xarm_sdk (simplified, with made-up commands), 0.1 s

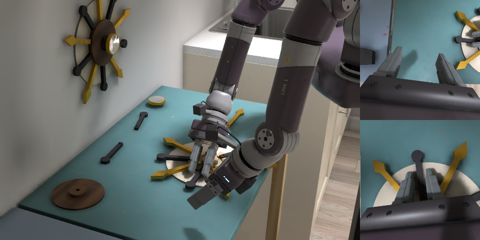R 408 97 847, 30 62 -72, 90 -43 0, 26. L 409 314 927, 56 -33 -76, -50 -87 1, 70. Base. Camera 482 1223 1550, -2 -89 -45, -100 2 1
right.set_servo_cartesian([407.8, 96.7, 846.6, 180.0, -43.9, 64.4])
right.set_gripper_position(232)
left.set_servo_cartesian([409.4, 313.6, 926.6, 179.3, -40.3, -29.6])
left.set_gripper_position(630)
base.move(0.0, 0.0, 0.0)

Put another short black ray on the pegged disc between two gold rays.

right.set_servo_cartesian([407.4, 97.0, 851.6, 180.0, -44.0, 64.4])
left.set_servo_cartesian([409.6, 313.7, 926.5, 179.4, -40.3, -29.6])
base.move(0.0, 0.3, 0.0)
